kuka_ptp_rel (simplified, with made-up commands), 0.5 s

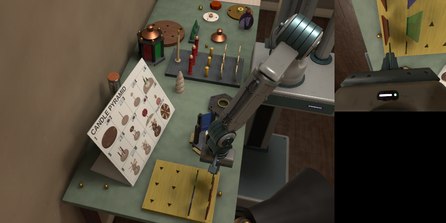R joints 7 47 -22 109 34 30 -53, 498 -204 82, 0 0 -100, 0 -100 0, 2. Torso joints 610. Base. Camera 1154 -212 1145, -63 -16 -76, -24 97 0

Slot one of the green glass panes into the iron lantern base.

PTP_REL {A1 -1.72, A2 -3.03, A3 -2.18, A4 0.54, A5 -2.32, A6 2.97, A7 1.51}
GRIP(0.0)
